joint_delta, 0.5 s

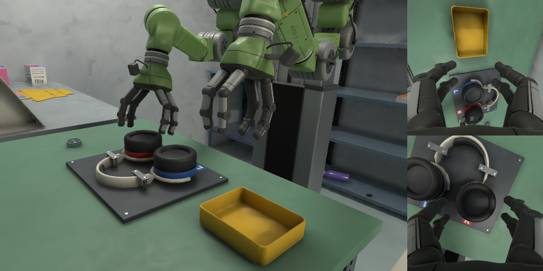R joints -23 -22 90 40 145 109 -125, 527 -6 940, 28 12 -95, 40 -92 0, 103, tips 18 -58 146, 18 61 147, -18 61 147, -18 -61 147. L joints 11 -23 85 62 129 136 -65, 520 282 1006, 29 5 -95, 95 -5 29, 70, tips 18 44 147, 18 -43 147, -18 -43 147, -18 43 147. Torso joints 720. Base. Camera 886 617 1152, -63 -71 -32, -76 65 3

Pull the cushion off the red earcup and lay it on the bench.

R501530429509522453524489t500504500i500492500m500492500r500508500 L500499500500500500500499t500500500i500500500m500500500r500500500 B500500500
